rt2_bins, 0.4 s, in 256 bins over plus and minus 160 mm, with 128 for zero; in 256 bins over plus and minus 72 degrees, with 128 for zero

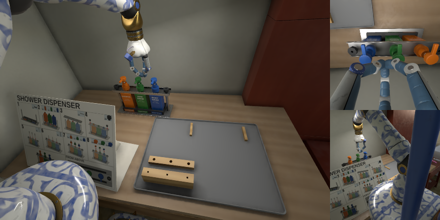R 634 -84 217, 0 0 -100, 54 84 0, 0, tips 0 -6 145, 5 3 144, -6 3 144. Base. Camera 77 -324 538, 71 21 -68, 20 -98 -9

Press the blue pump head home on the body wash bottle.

0 128 99 127 128 128 128 255 128 123 131 134 131 133 122 132 133 128 128 128
